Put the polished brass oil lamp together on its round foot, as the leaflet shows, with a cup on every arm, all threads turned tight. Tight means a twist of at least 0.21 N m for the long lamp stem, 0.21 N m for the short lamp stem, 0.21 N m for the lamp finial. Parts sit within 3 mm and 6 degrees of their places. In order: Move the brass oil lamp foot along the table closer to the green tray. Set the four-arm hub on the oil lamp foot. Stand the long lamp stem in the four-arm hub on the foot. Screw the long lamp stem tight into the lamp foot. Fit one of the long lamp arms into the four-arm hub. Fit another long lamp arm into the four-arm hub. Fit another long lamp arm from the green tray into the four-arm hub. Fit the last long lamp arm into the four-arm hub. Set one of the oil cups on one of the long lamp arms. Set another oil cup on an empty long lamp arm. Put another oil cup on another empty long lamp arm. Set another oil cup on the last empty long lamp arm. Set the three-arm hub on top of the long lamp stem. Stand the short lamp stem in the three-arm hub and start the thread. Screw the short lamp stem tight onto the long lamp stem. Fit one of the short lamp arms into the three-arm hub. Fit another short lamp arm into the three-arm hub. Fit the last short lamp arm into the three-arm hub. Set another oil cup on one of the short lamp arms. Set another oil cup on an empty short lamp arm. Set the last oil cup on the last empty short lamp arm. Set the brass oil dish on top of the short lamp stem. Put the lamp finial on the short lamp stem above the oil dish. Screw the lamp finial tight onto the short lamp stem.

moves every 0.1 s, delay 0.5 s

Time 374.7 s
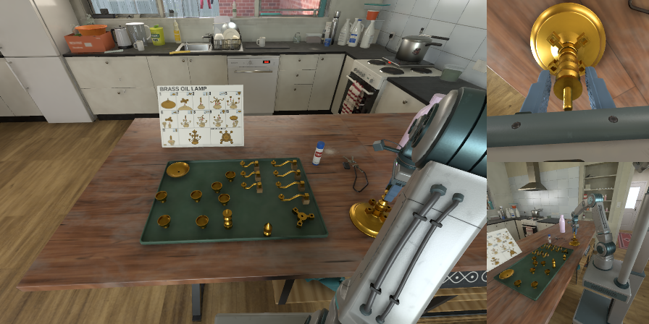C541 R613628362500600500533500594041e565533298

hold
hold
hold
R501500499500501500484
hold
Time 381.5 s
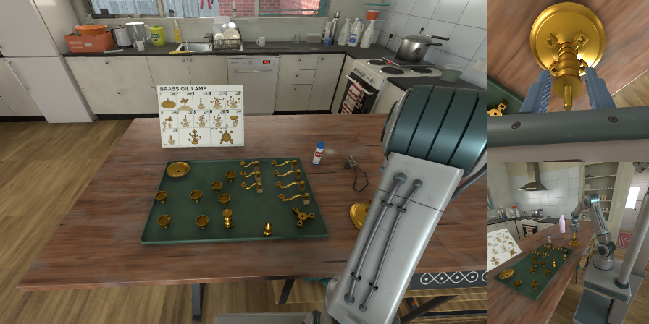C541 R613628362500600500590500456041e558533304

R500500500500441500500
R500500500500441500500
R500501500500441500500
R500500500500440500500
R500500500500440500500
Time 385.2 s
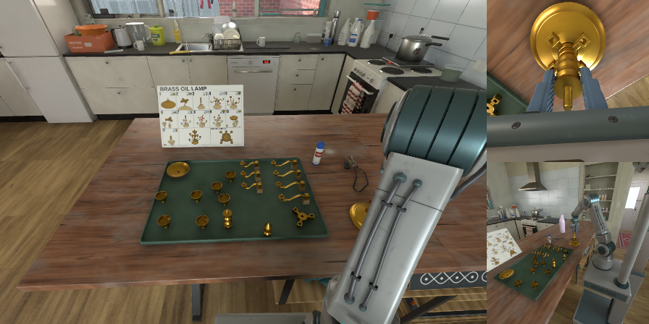C541 R613629362500600500572500431030e556534306

R500499500499560500500
R500499500499560500500
R500499500500559500500
R499498500500559500500
R500498500500559500500
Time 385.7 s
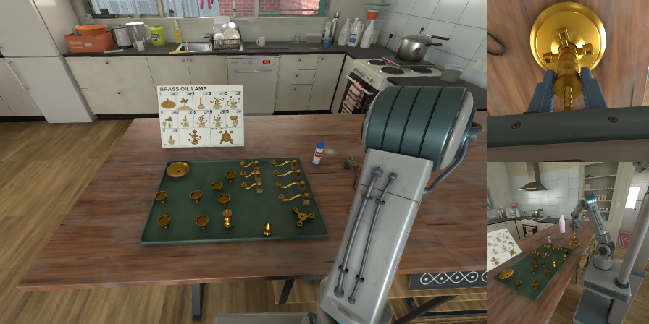C541 R613629362499600500478500402030e551535311

R500498500500560500500
R500498500500560500500
R500498500500545500500
R500498500499523500500
hold
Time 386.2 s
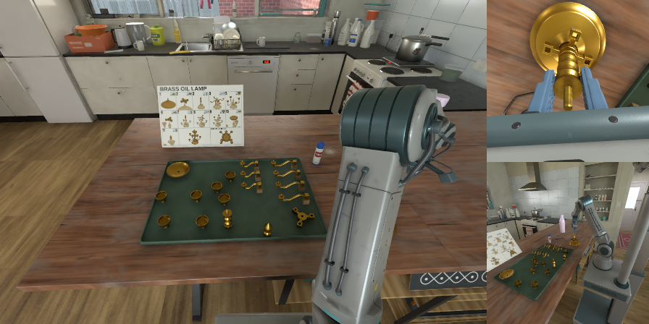C541 R613629362500600500405500469030e545538316

hold
R500498501500500500511
hold
hold
R499501499500485500500
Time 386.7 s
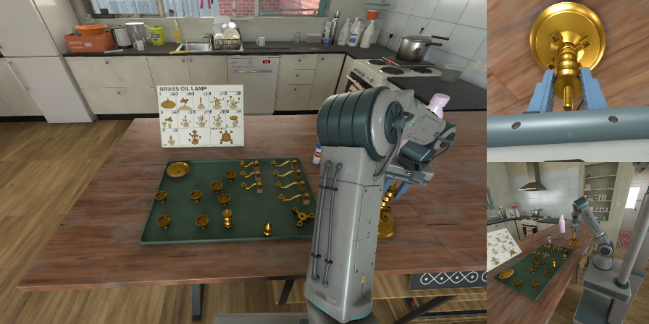C541 R613629362500600500408500538030e542541320

R499501499500463500500
R500500499500447500500
R501500499500441500500
R500500500500441500500
R500500500500441500500
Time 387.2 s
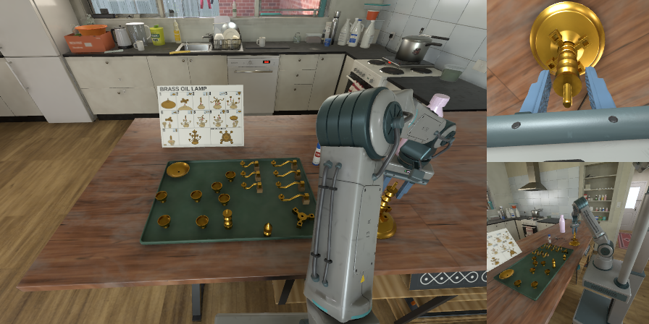C541 R613628362500600500408500539041e542541321

R500499500500441500500
R500499500500440500500
R500500500500440500500
R500500500500441501500
R500500500500441501500
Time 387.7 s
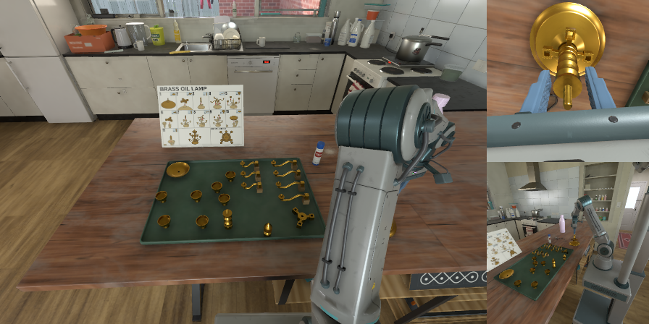C541 R613628362500600499409500459041e547537315

R500500500500441500500
R499500500500440500500
R500500500500440500500
R501500500500441500500
R500500500500441500500
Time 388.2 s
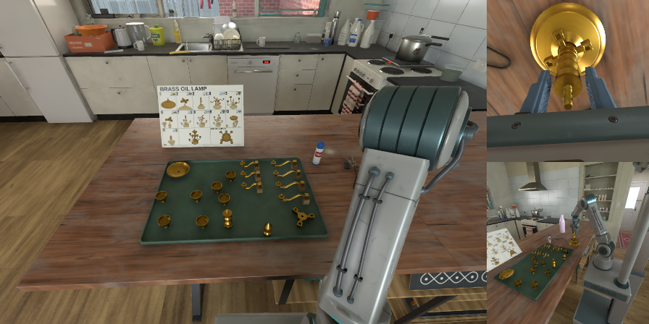C541 R613628362500600499498499400041e554534308

R499500500500441500500
R500500500500440500500
R500500500500440500500
R500499500500441500500
R500499499500441500500
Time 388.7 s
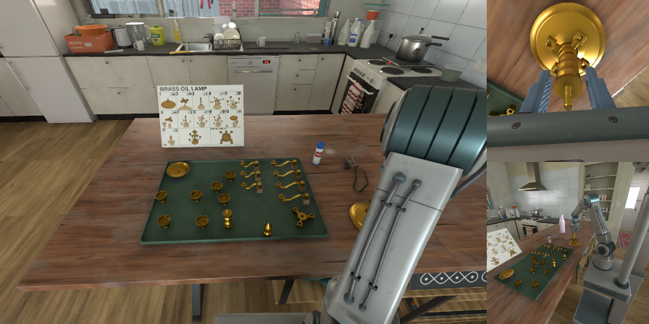C541 R613628362500600500585500447041e558533304

R500500500500441500500
R500501500500440500500
R500500500500440500500
R500500499500441500500
R500500500500441500500
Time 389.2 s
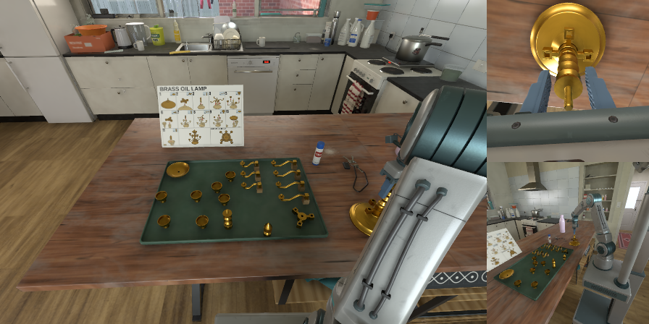C541 R613628362500600500589500545041e562533300

R500500500500441500500
R501500500500441500500e505501496
R500500500500455500500
R500500500500476500500
hold
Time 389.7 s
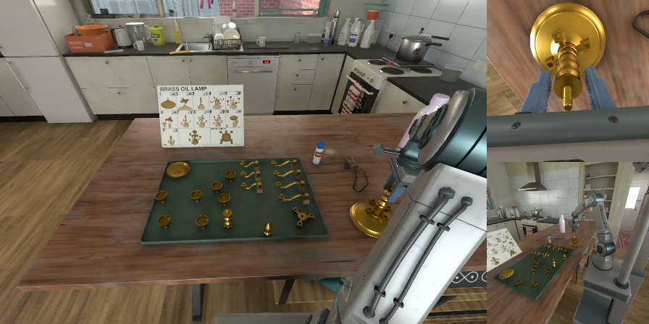C541 R613628362500600500517500599041e565533298

hold
R500500500500501500484
hold
hold
hold
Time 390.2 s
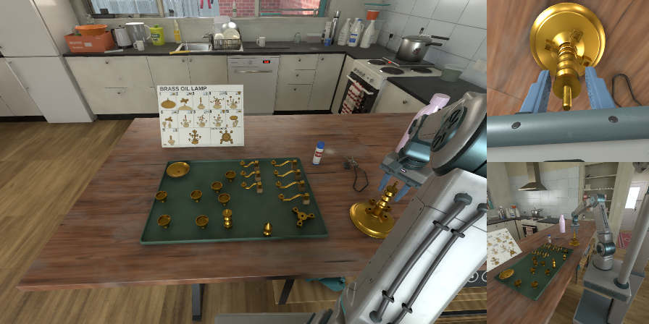C541 R613628362500600500440500580041e568533296

hold
R500500500500513500494
R500500500500534500500
R500500500500550500500
R500500500500555500500
R500500500500556500500
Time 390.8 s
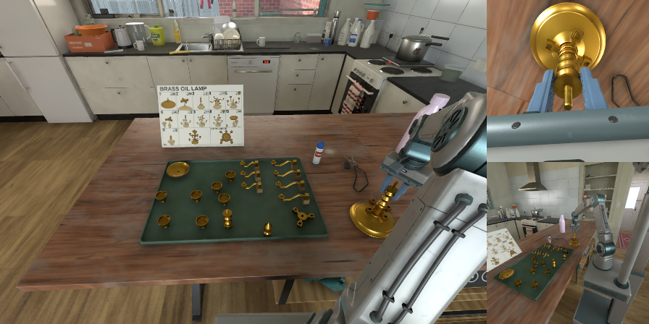C541 R613628362500600500440500580030e568533296

R500500500500556500500
R500500500500556500500
R500500500500556500500
R500499500500556500500
R500499500500556500500
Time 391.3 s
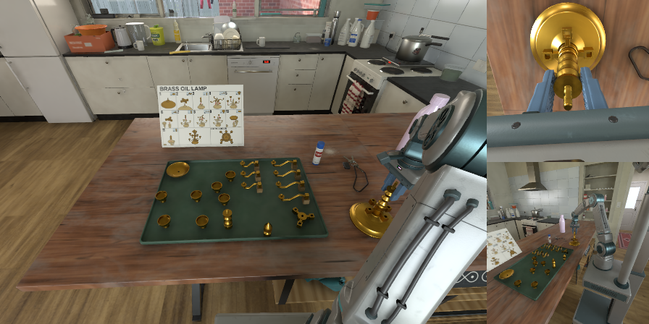C541 R613628362500600500493500600030e566533298

R500499500500556500500
R500499500500556500500
R500499500500555500500
R500499500500555500500
R500499500500556500500
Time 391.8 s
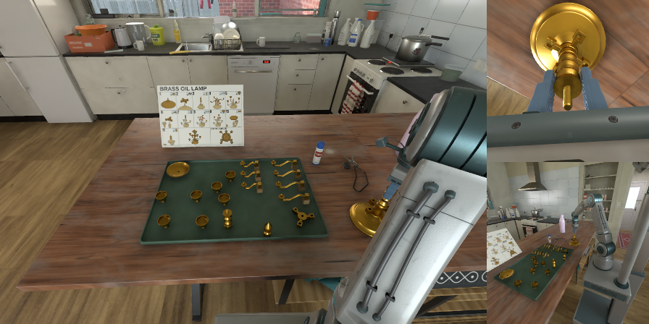C541 R613628362500600500578500562030e562533301

R500499500500556500500
R500499500500556500500
R499499500500556500500
R499499500500556500500
R499499500500556500500
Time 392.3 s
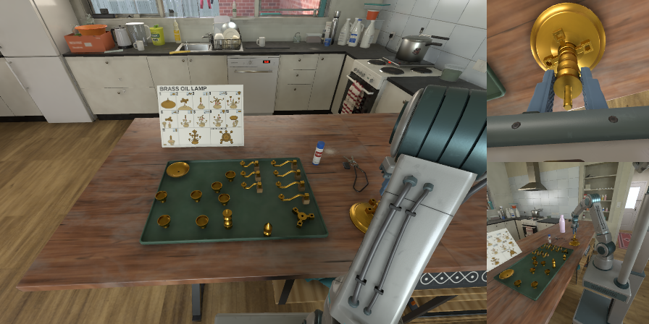C541 R613628362500600500593500462030e557533304

R499499500500556500500
R500499500500555500500
R500499500500555500500
R500499500500556500500
R500499500500556500500
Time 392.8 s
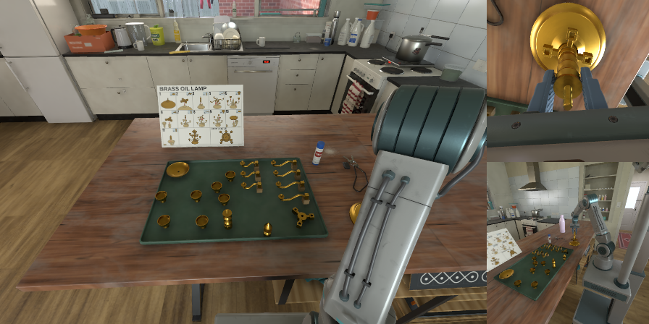C541 R613628362500600500521500402030e553534308

R500499500500556500500e487506513
R500499500500542500500
R500498500500522500500
hold
hold
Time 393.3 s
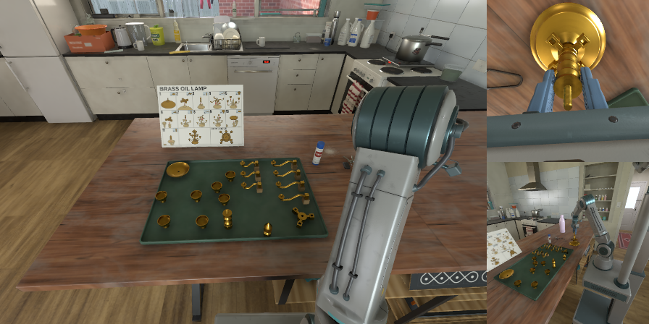C541 R613628362500600500432500427030e549536313

hold
hold
R499498500500500500490
hold
R499498500500501500500
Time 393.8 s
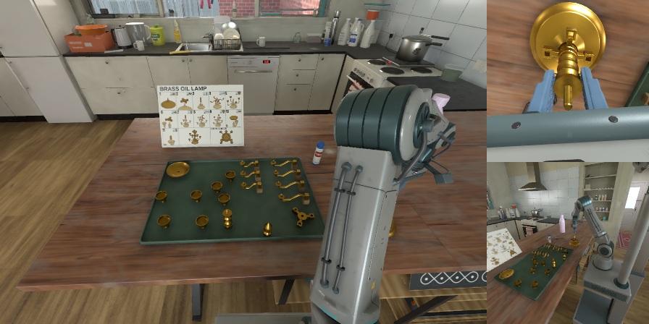C541 R613629362500600500406500467030e546538316

R500498500500507500500
R500498500500514500500
R500498500500518500500
R500498500500518500500
R500498500500512500500
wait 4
